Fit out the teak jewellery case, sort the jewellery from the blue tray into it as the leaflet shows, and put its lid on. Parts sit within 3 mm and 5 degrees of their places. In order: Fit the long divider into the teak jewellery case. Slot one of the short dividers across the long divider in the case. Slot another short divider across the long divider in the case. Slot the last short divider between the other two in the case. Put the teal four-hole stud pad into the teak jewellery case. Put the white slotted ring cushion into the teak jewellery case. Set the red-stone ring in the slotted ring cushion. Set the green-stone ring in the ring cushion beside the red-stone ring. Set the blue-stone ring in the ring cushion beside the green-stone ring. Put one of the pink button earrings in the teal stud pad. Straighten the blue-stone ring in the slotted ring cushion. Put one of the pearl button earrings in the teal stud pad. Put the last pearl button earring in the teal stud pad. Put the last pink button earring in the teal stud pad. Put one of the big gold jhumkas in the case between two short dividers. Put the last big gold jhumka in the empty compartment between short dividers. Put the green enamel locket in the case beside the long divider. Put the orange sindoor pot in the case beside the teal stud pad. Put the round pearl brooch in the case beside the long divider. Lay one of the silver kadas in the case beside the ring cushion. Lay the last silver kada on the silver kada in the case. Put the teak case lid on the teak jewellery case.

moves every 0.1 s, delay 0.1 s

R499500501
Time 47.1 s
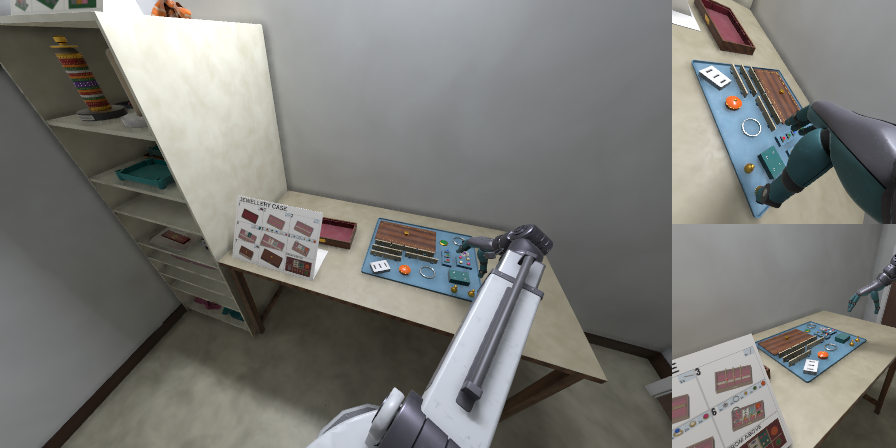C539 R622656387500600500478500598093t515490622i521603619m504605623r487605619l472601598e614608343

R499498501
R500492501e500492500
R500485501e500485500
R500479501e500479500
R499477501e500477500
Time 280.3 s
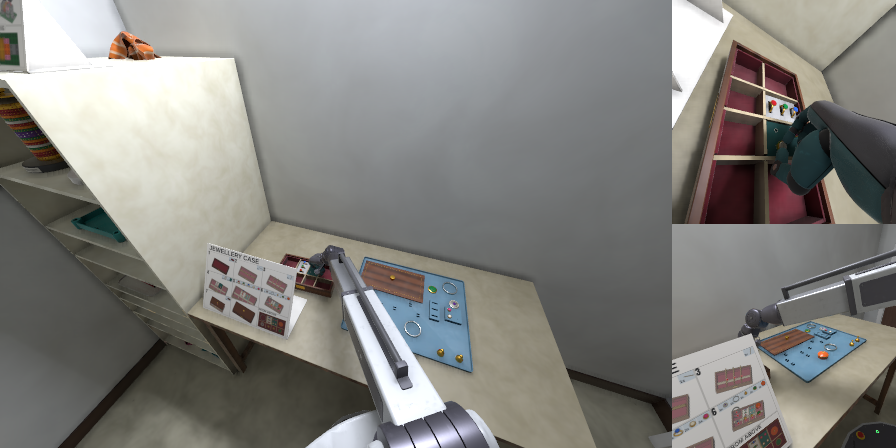C539 R480724430501600500432501573000t518536604i519559604m507533577r492530570l483531563e506665389

hold
R499500501
R499501500
R501501499
hold
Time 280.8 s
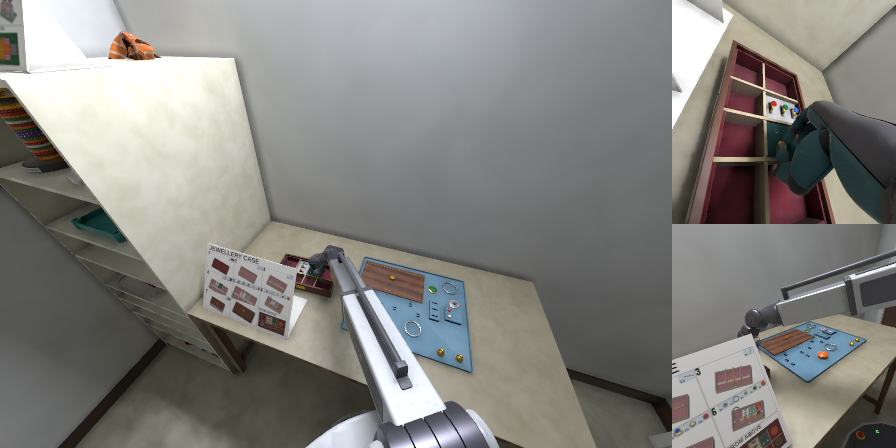C539 R479724430501600500432501573000t518536604i519559604m507533577r492530570l483531563e506665389

R502500500
R501500501
R501500502
R500500502
R499501500
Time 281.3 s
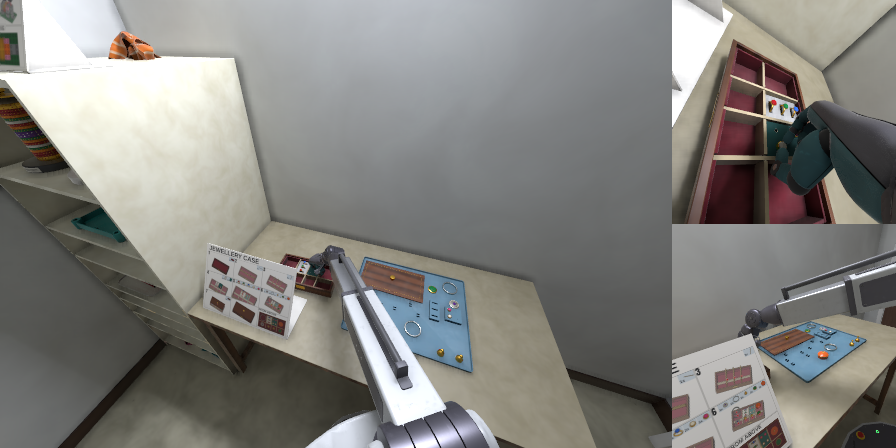C539 R480724430501600499432501573000t518536604i519559603m507533577r492530570l483531563e506665389

hold
R501501500
hold
R501502501
hold
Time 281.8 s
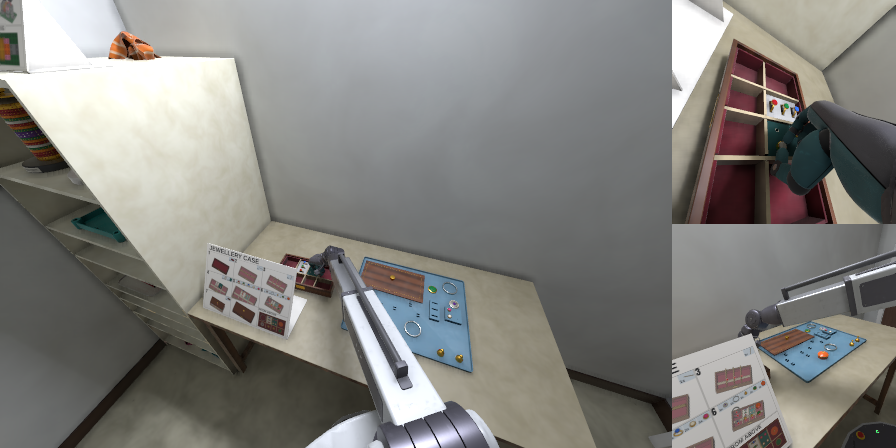C539 R480724430501600500432501573000t518536604i519559603m507533577r492530570l483531563e506665389

hold
Ri501497499m500501501
Rt500501499i500498499
Rt500499500i500501500m500500499r500500501l500500501
Rm500499499r500500501l500500501
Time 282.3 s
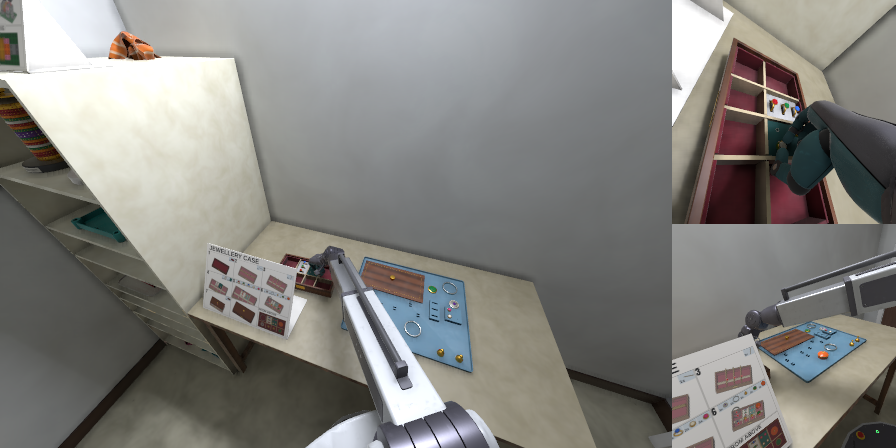C539 R480725430501600499432501573000t518536604i519559604m507534578r492530571l483531563e506666389

Ri500501500r500500499l500500499
Rt500498500i500502501m500501503r500500502l500500502
Rr500501503l500500504
Rm499501503r500500504l500500505
Rm499502507r499501503l500500504
Rr499501503l500501502
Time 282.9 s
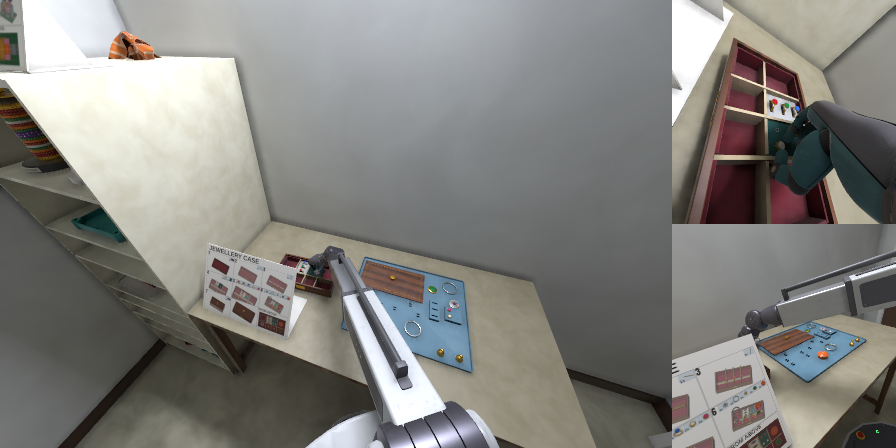C539 R480725430501600499432501573000t518533604i519561604m507534580r492530574l482531566e506666389

Ri499501500m500501503l500501502
Rm500501502l500501502
R501495500t499498500i499503501r500500501l500501502
R502487499i500502500l500501502
R511482496t500498500i500502500
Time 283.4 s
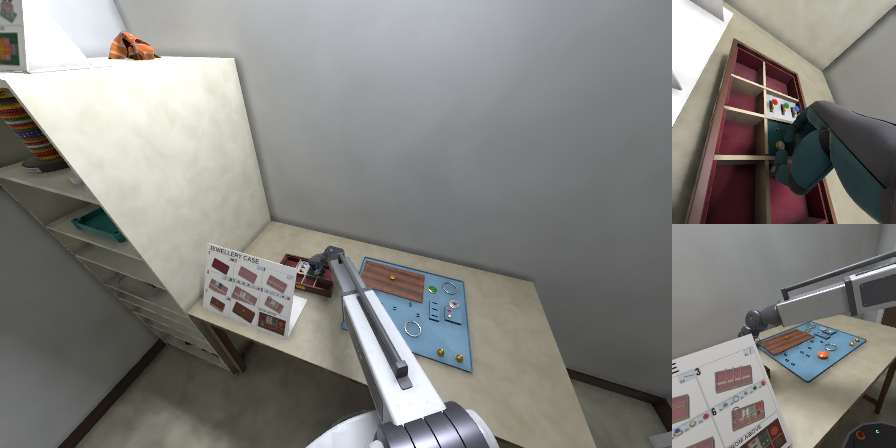C539 R480724430501600500432501573002t518533604i518563605m506536586r491531578l482532569e506665389

R524481492
R537486488500501501500
R547494484500502500500
R551499482499502500500
R552500482499502500500
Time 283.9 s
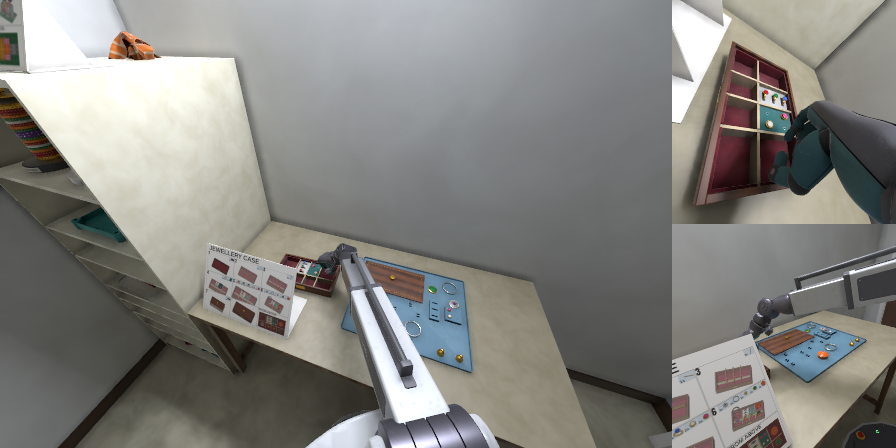C539 R494716424500600500433500574005t518531604i518564605m506536586r491531578l482532570e519658383

R551501483
R551501482500502499500
R552500482500502499500
R552500482499502499500
R552501483499502499500
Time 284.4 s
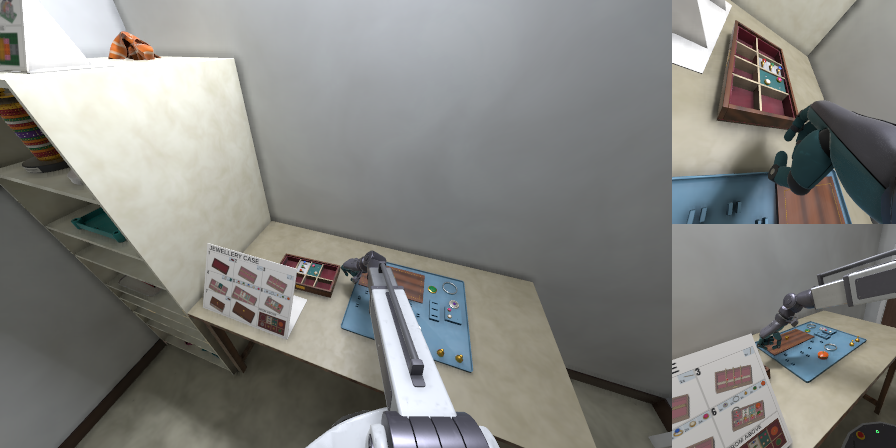C539 R519716415500600500436500576005t518531604i518564605m506536586r491531578l482532570e541658371

R552501483499502499500
R551501482499502499500
R552501482499502499500
R552501483499502500500
R552501483
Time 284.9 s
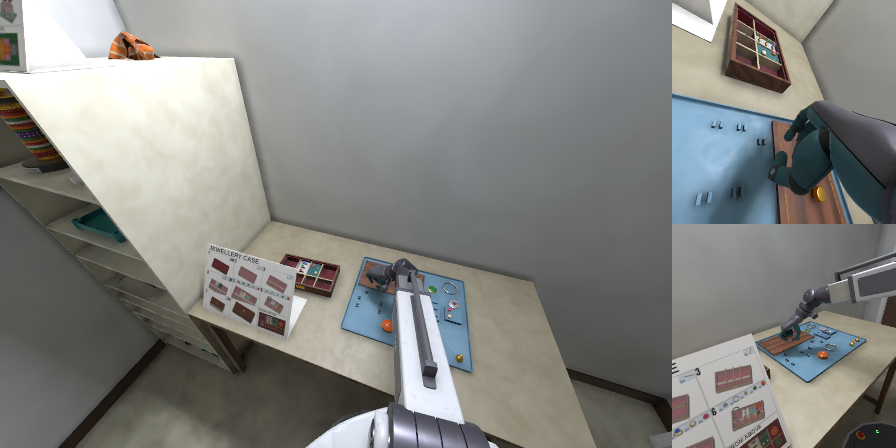C539 R546716404500600500438500579005t518531604i518564605m506536586r491531578l482532570e563657361

R552501482500502499500
R551500482
R552500483499502499500
R552501483499502499500
R552501483499502499500
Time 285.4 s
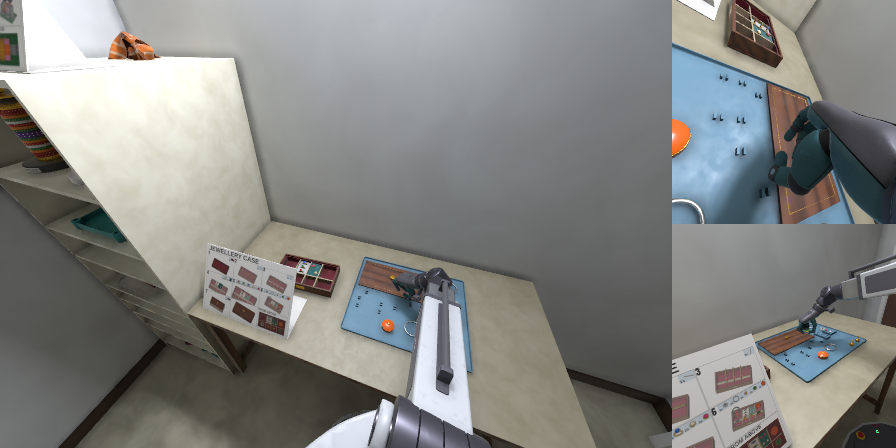C539 R576716393500600500441500581005t518531604i518564605m506536586r491531578l482532570e585658352

R552500483499502499500
R552500483499502499500
R552501482499502499500
R552501482499502499500
R552502483499502499500
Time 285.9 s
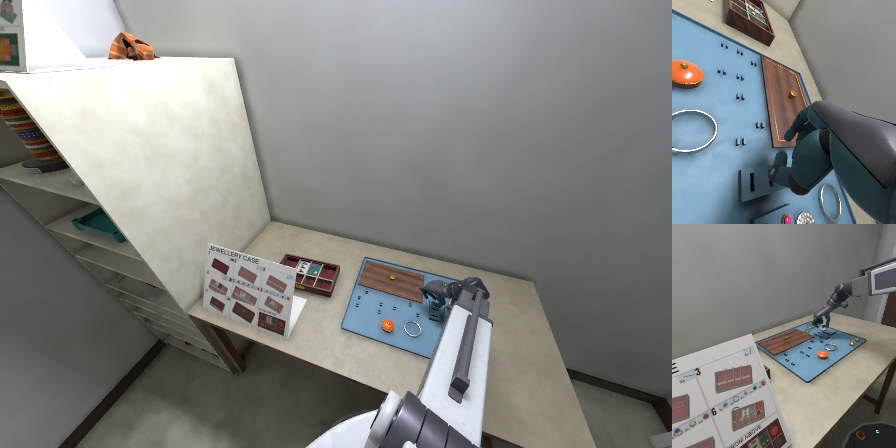C539 R601716384500600500444500583005t518531604i518564605m506536586r491531578l482532570e607658344

R545508486
R533515490499501500500
R520516494
R510512497
R504506499500501499500
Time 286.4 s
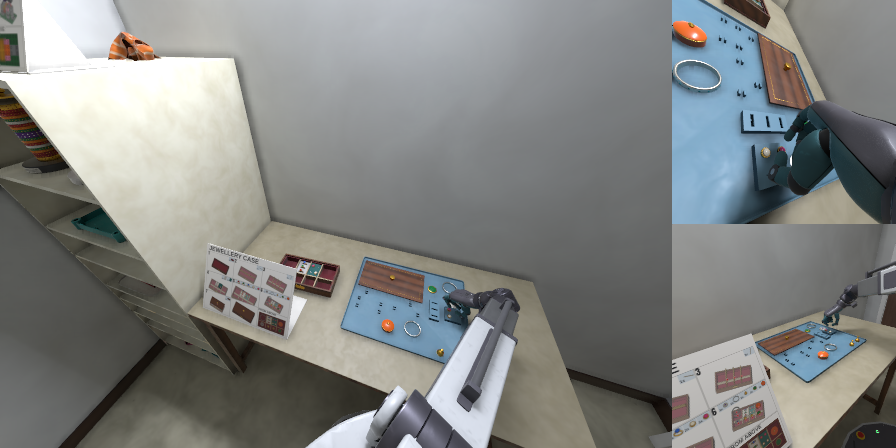C539 R624721375499600499446500584005t518531604i518564605m506536586r491531578l482532570e624662339

hold
hold
R500500501
hold
hold
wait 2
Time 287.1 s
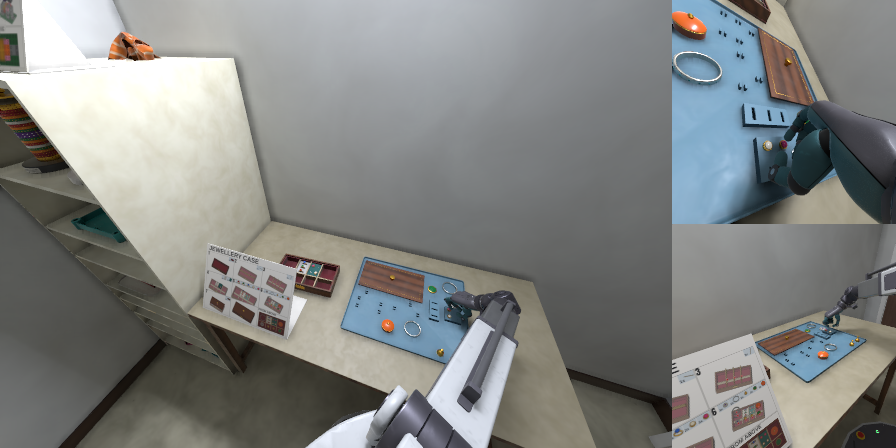C539 R625723375500600499447501585005t518531604i518564605m506536586r491531578l482532570e625664338

hold
R499500501
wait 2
R498501501
R495505500
R491509498
R492513498499500500500
R495515499
R498513500
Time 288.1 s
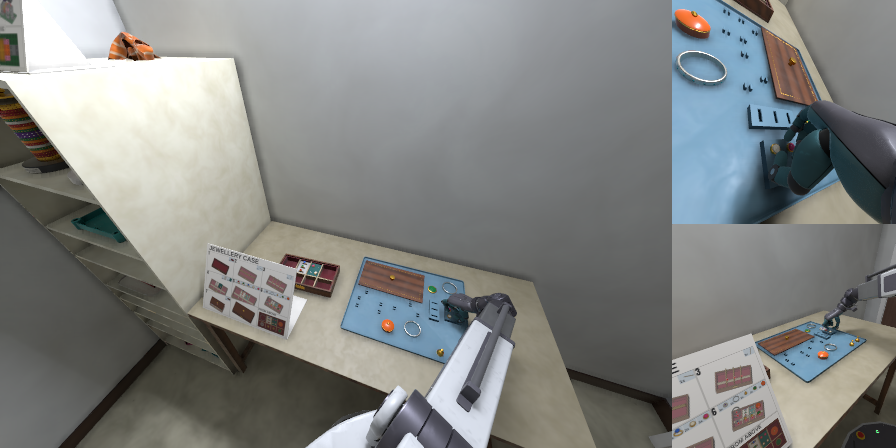C539 R623727374500600499447501585005t518531604i518564605m506536586r491531578l482532570e623667338

R499508501
R499504501
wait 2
Rt500502500i500499501
Rt500505500i500496500
hold
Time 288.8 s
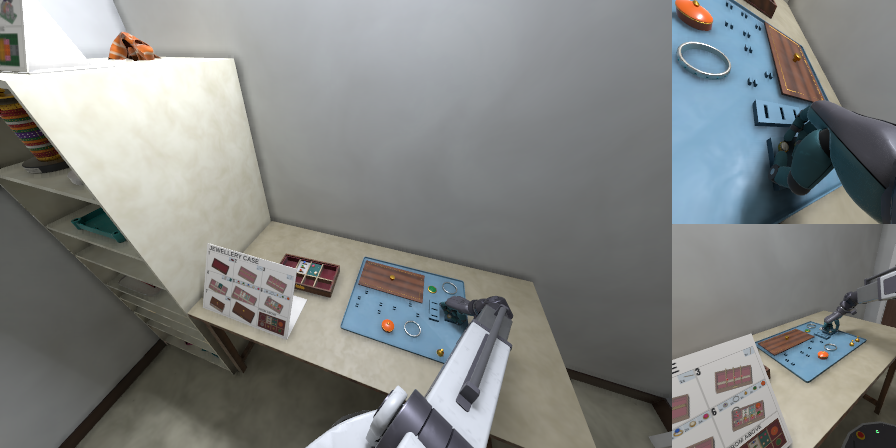C539 R622730374500600499447501585004t518531604i518564604m506536586r491531578l482532570e623670338

Rt500504500i501496500
Rt500498499i500499500
Rt500501498i500498499m500500499r500500498l501500499
Rt500502498i500497498m500498496r500499496l501499496
Rt500504498
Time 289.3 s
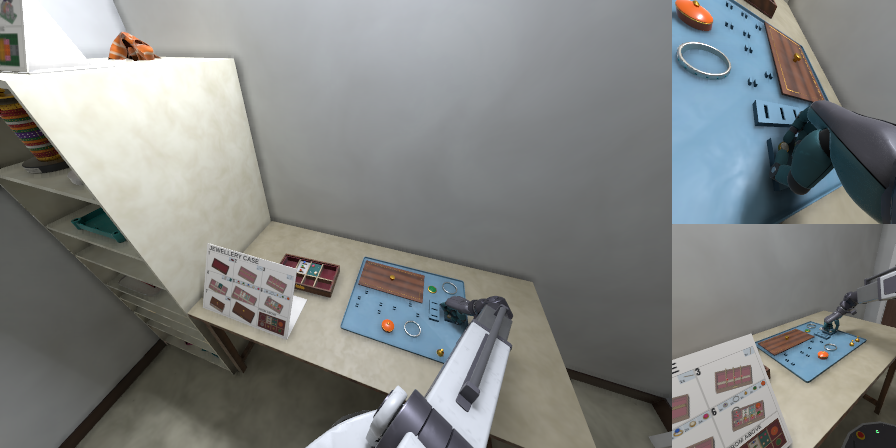C539 R622730374500600499447501585000t518533603i519560604m506536586r491531578l482532569e623670338

Ri501496499m500498496r500499496l501499496
Rm500498496r500499496l501500496
Rt500503499m500498496r500499496l501500496
R500500501m500499496r500499496l501500497
R500498501m500499497r500499496l501500498
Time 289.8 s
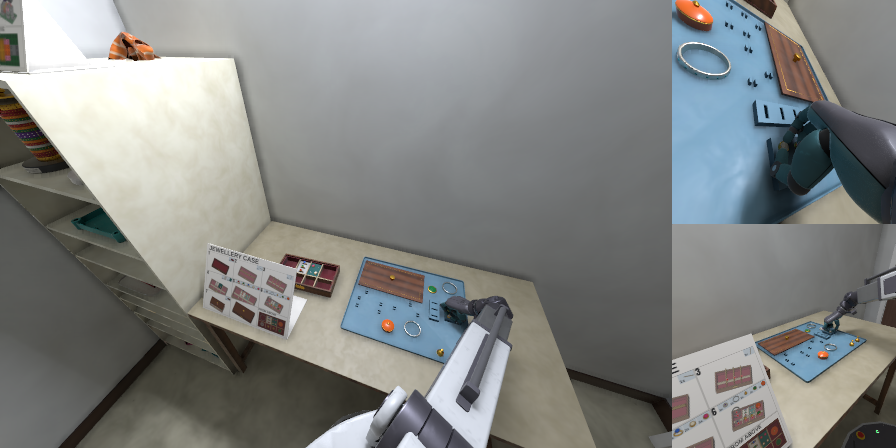C539 R622730374500600499447501585000t518535604i519559604m507533579r491530572l483531563e623670338

R500496501
R499495501t500505497i500495497m500500497r500500496l501500498
R499495500t500504498m500500497r500500496
R500494500t500502499i500496498
R500494501i501497498m500501500r500500499l500500502
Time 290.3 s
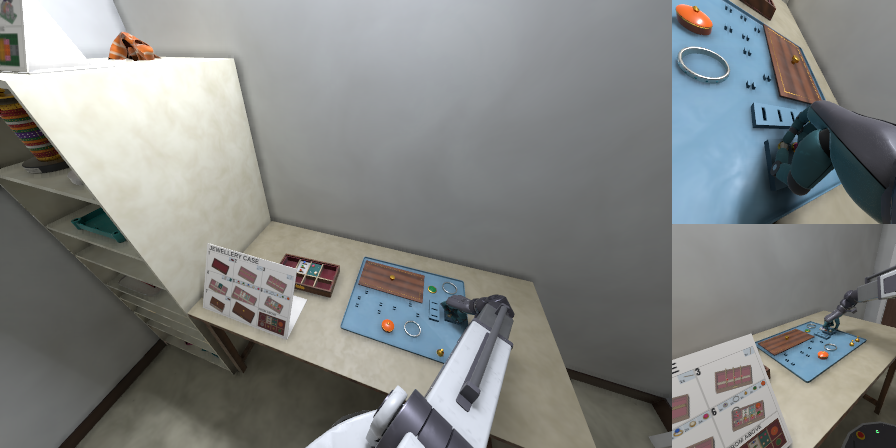C539 R622728374500600499447501585000t518535604i519559604m507532576r492529568l483531559e622668338

Rm500501502r500501500l500500503
Rr500501501l500500504
hold
hold
R499496500
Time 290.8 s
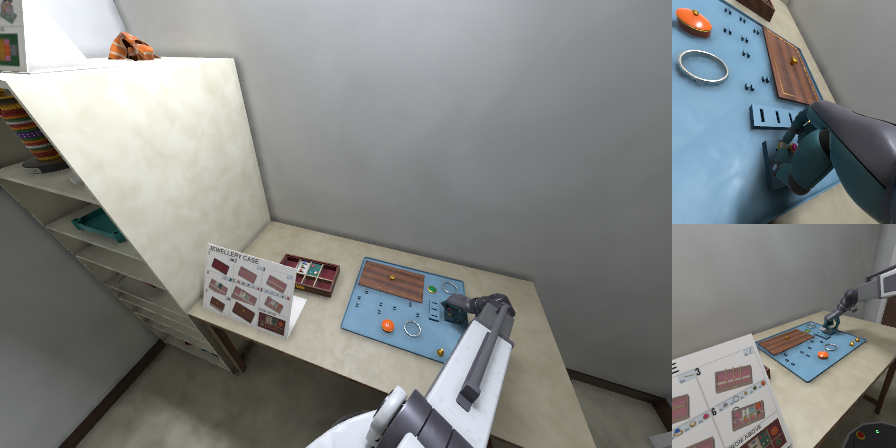C539 R622727374500600499447501585000t518535604i519559604m507533577r492530570l483531562e622667338

R499491501
R496481502m500500502r500500499
R491474504500499500500
R476475509500497500500
R461480515500496500500
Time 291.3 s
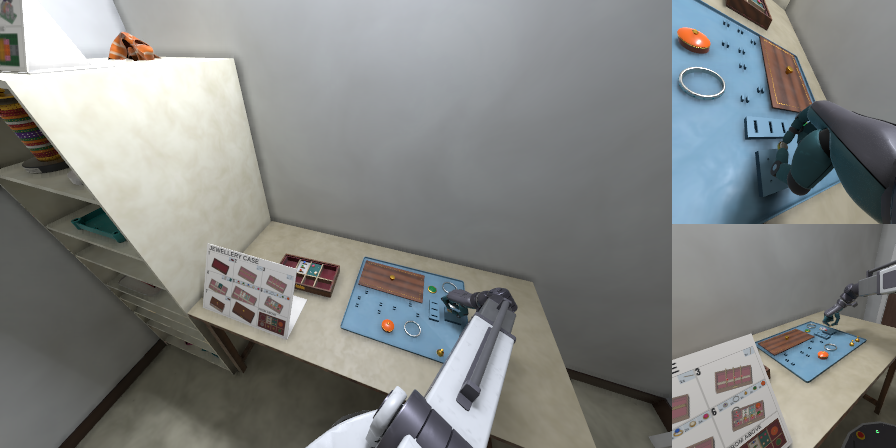C539 R619718375500600499446501584000t518535604i519559604m507533578r492530570l483531562e621660338

R452489518500496500500
R449496520500496500500
R448500520500496501500t500503498i500496498m500500499
R448501520501496501500m500500498r500500498l501500500
R448501520501496501500t500504498i501495498m500500497r500500496l501500499
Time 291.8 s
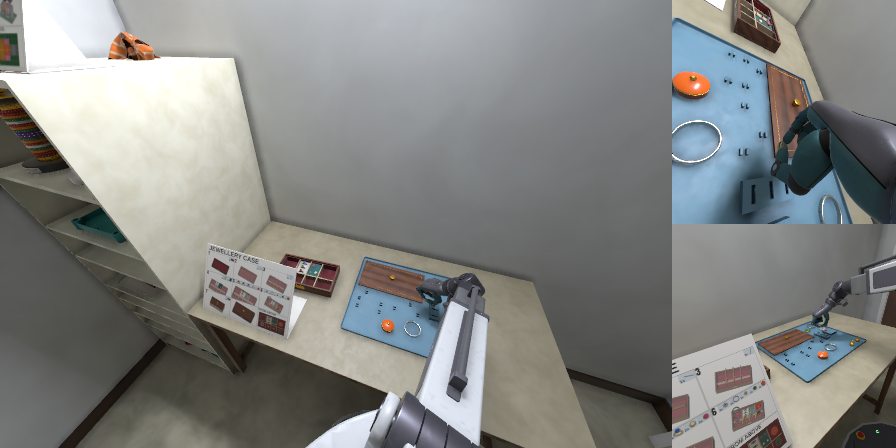C539 R594714385501600498440502580000t518535604i519559604m507533578r492530570l483531562e601655346

R447500520500495501500i501494497m500499496r500499496l501500498
R448500520500495501500t500505497m500499496r500499496l501500497
R448500520501496501500m500499496r500500496
R448501520501496501500m500500497r500500496l500500498
R448501520501495501500
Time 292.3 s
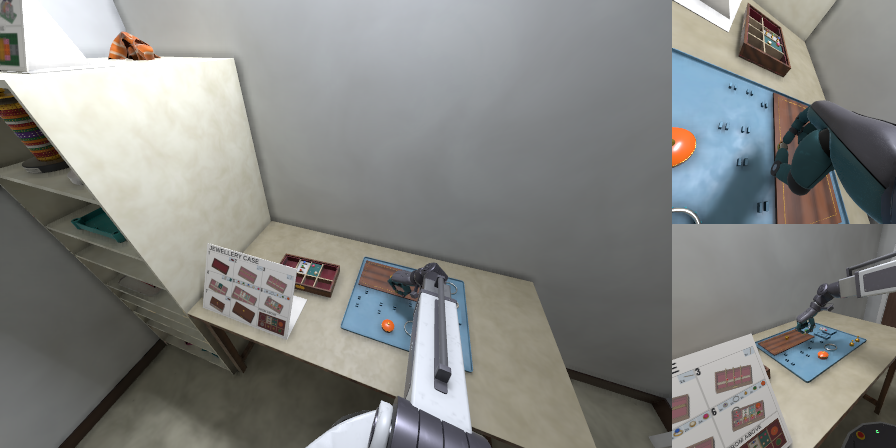C539 R566714395501600499433502574000t518535605i519559604m507532573r492529566l483531558e579655355

R448500521501495501500
R448500521500496501500m500500498
R448500520500496501500
R448501520501496501500
R449501520501496501500
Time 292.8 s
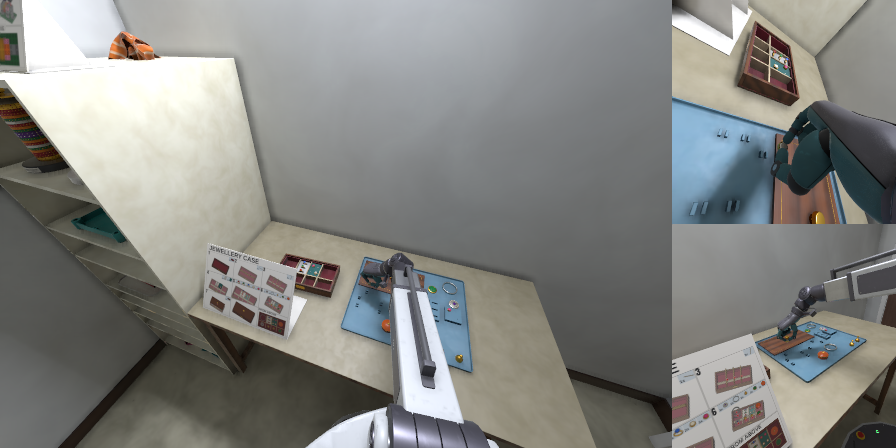C539 R541714405501600498428502569000t518535605i519559604m507532570r492529564l483531557e558655366

R448500520501495501500
R448500521501495501500
R448501521500496501500
R449501520500496501500
R449500520501496501500
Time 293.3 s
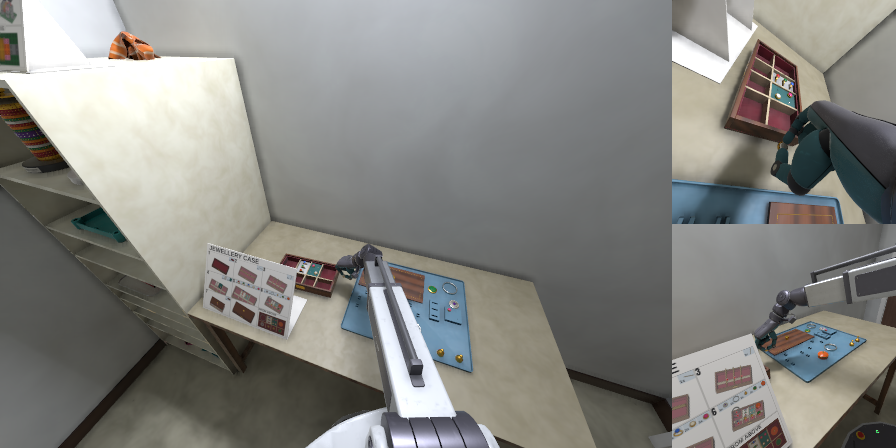C539 R510714417501600499422501562000t518535605i519559604m507532570r492529564l483531557e536656378

R449500520501496501500
R448500521500495501500
R448501521500495501500
R451503520501496501500
R462510515501497501500
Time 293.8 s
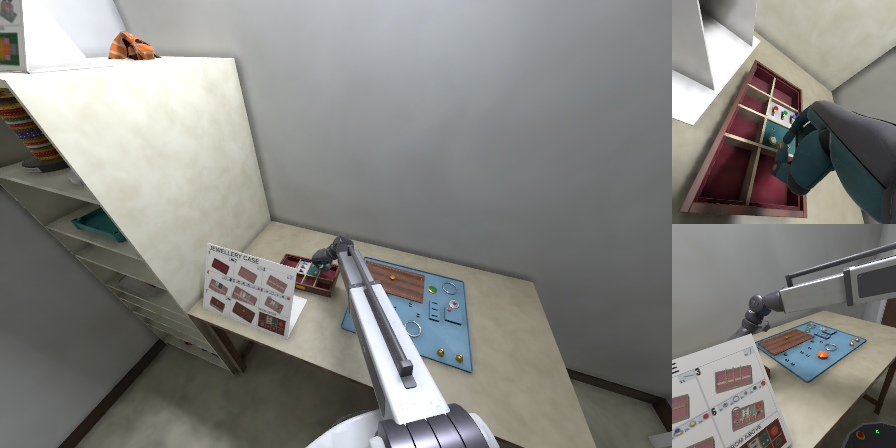C539 R483714427500600499417501555000t518535605i519559604m507532570r492529564l483531557e514656391

R474517511500498501500
R487516507
R495511503
Rt500504497i501495497
Rt500502498i501497498m500500503r499500500l501500502
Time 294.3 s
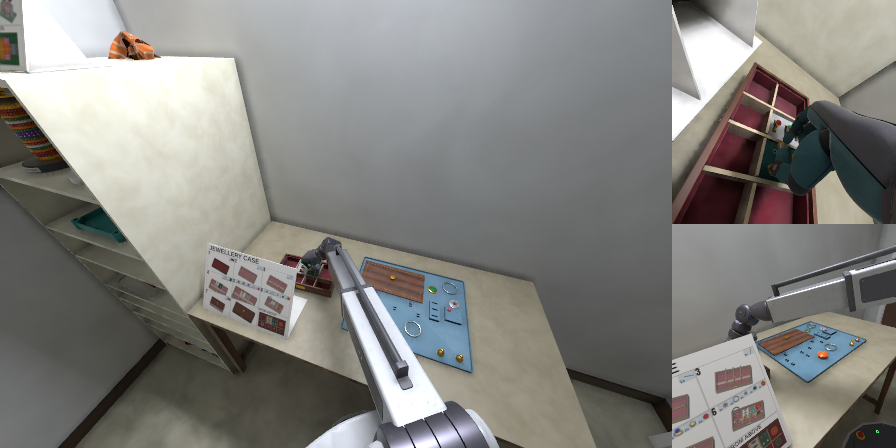C539 R473721431500600499415500553000t518535605i519559604m507532570r492529564l483531557e503662397

Rt499502498m500500505r499500502l501500504
Rm500501506r499500503l501500505
Rm500501505r500501503l501500505
hold
hold
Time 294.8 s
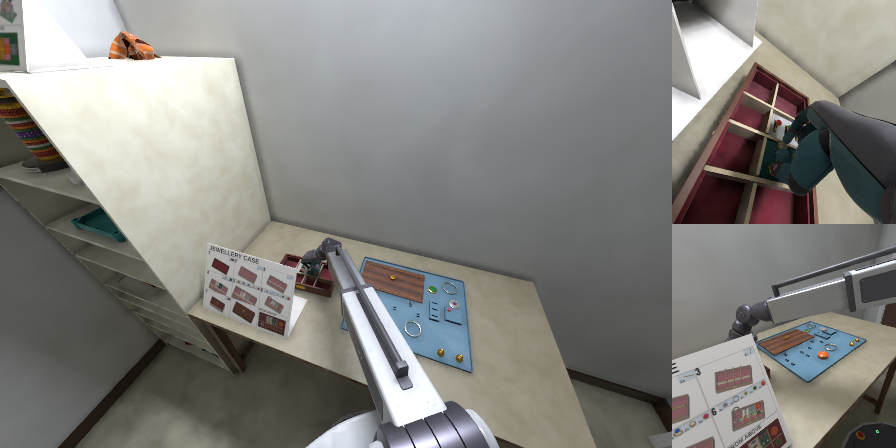C539 R473721431500600499415500553000t517536604i519559604m507533576r492529568l483531561e504663397

hold
hold
R501500500
hold
hold
R501500501m500500501r499500500l500501502
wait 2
R501503501
R500505501
R500505502
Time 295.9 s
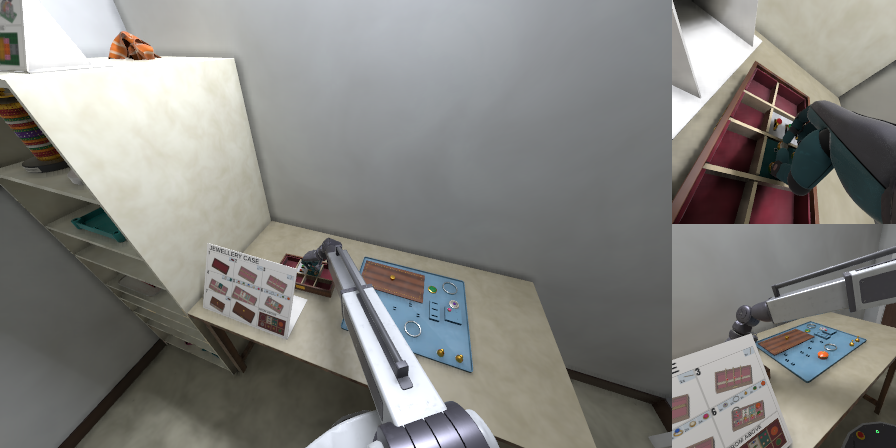C539 R473721431500600499415500553000t517536604i519559604m507533578r492530571l482531563e504663397

R500505502
R501504501
hold
R501501500
hold
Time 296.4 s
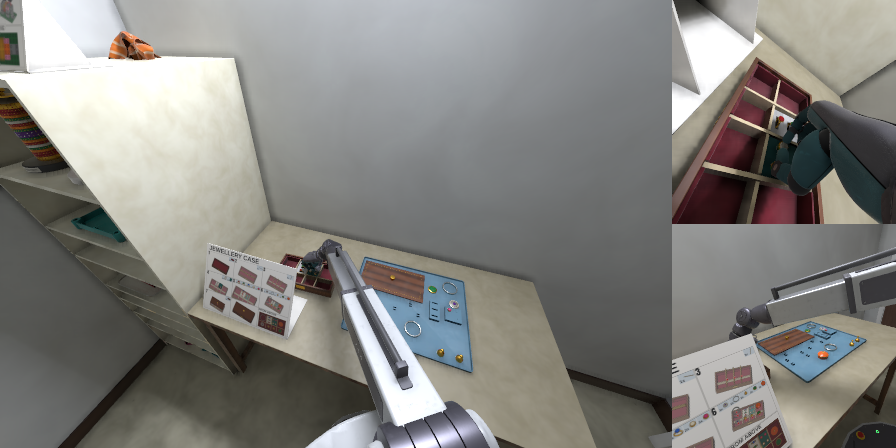C539 R473723432500600499415500553000t517536604i519559604m507533578r492530571l482531563e504665397

R501501500
R501501501
hold
R500501501
R499501501
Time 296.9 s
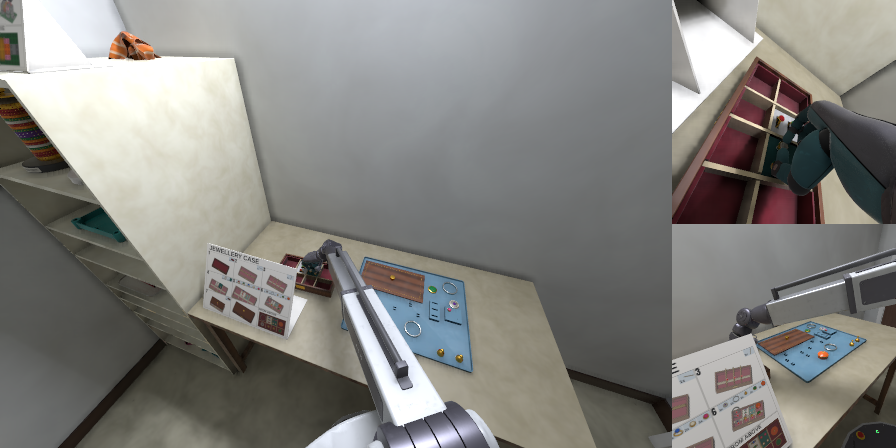C539 R473724432500600499415500553000t517536604i519559604m507533578r492530571l482531563e504665397

R499501500
R500501499
hold
R502500501
Rt500501499i500496498
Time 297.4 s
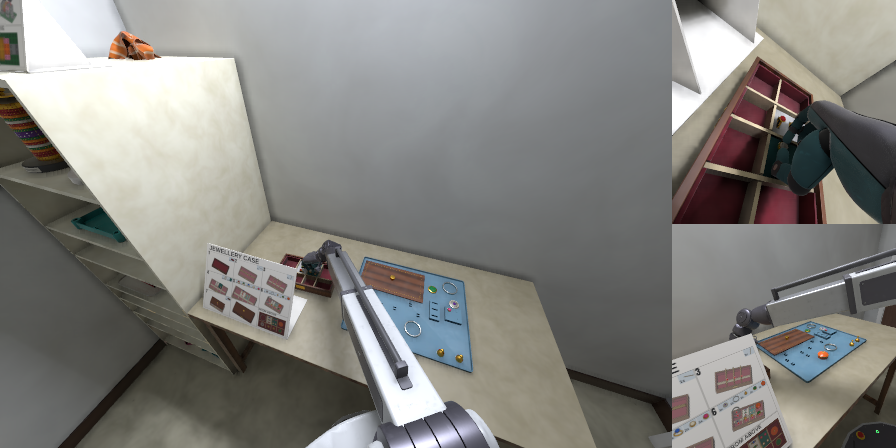C539 R473724431500600499415500553000t517536604i519559604m507533578r492530571l482531563e504666397

R501500502
hold
R499500501
R499501500
R501501500
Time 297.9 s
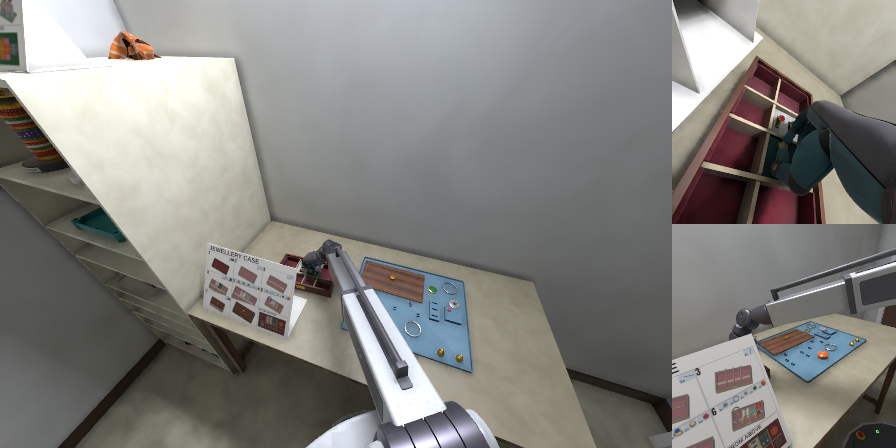C539 R473724432500600499415500553000t517536604i519559604m507533578r492530571l482531563e504666398

R502501500
R501502500
hold
hold
R501500501t500502499i501495498l501500500
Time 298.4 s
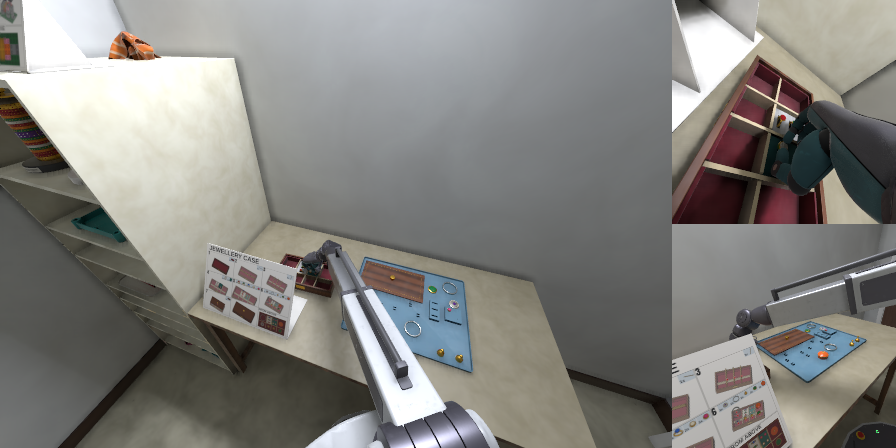C539 R473725432500600499415500553000t517536604i519559604m507533578r492530571l482531563e504666398

Rm500500499r500499498
Rr500499497l501500499
hold
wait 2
Rt500501499i501498498r500500499
Rt500501500i500499500r500500501l500500501
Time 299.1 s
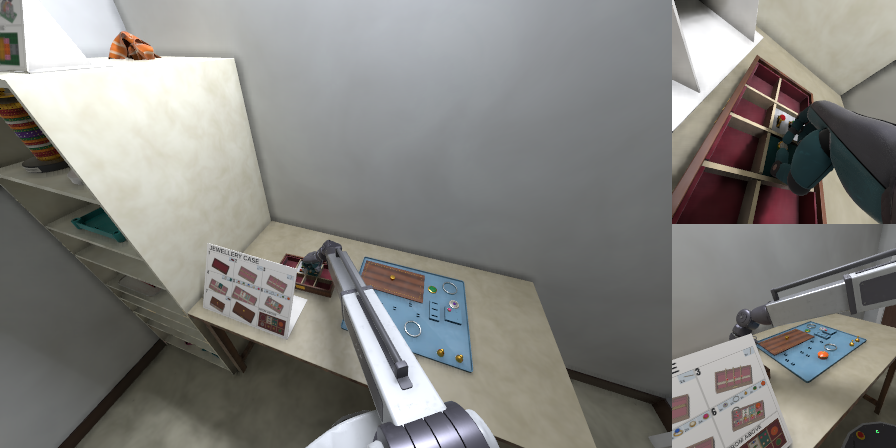C539 R473724432500600499415500553000t518535604i519559604m507533577r492529569l482531561e504666398

Rt500499500i500501500r500500501l500500501
R500500500r499500500l500500501
Rt500498500i500502500r500500499l501500500
Rt500497501r500500499
hold
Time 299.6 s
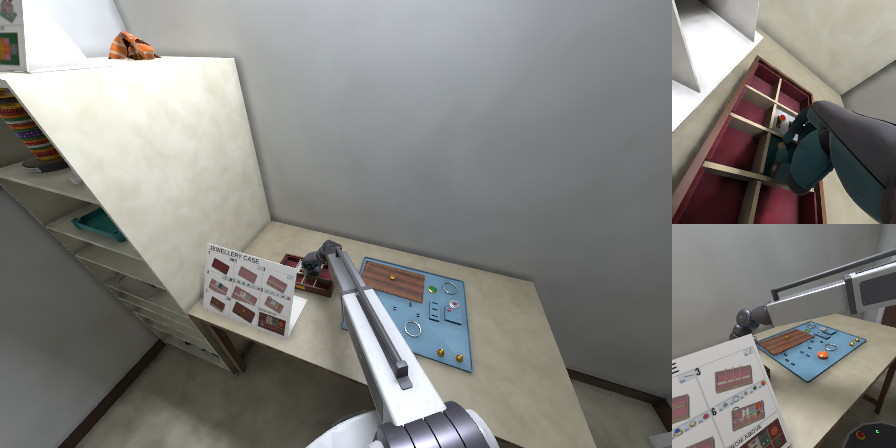C539 R473724432500600499415500553000t518534604i519560604m507533577r492529570l482531562e504666397

Rt500497500
Rt500498500
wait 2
R502492500500499500500t499496501i499503501
R506484499
R518481495500497500500t500499500m500501504r500501503l500500502
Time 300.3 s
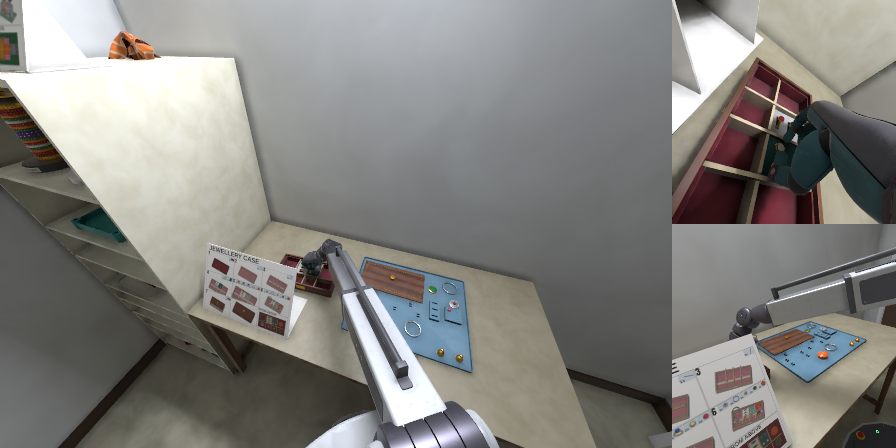C539 R473722432500600499415500552003t518530605i519562605m507533577r492529570l483531562e504665397

R531484491500494500500m500501503r500500504
R543490489500492500500t500502499m500501503r500500505l500500502
R550496487499491499500m499501503r499501505l500502507
R554500485499491499500
R554500485499491500500m500501503r500502503l500501506
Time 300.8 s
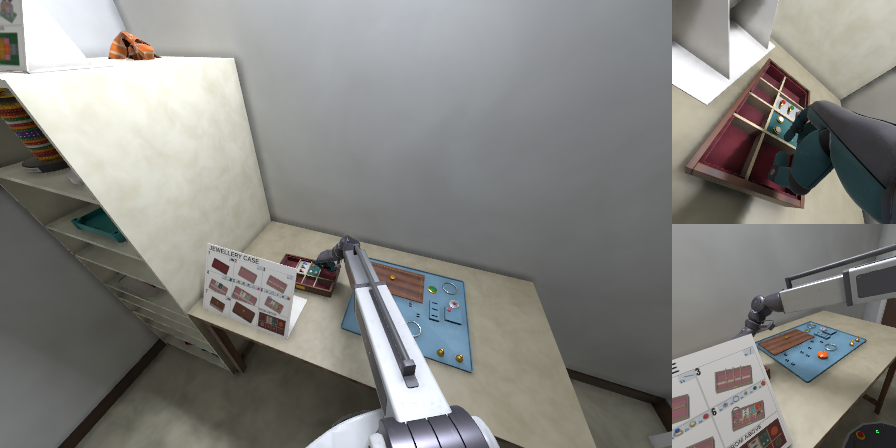C539 R493716425500600500409501541004t517531604i518564605m507534581r491530576l482531566e520659394

R554500485499490500500m500501503r500501501l500501502
R554500485500490499500m500501503l500500502
R554501485500490499500m500501503
R554501485499490499500m500501503l500500501
R553500486499491499500
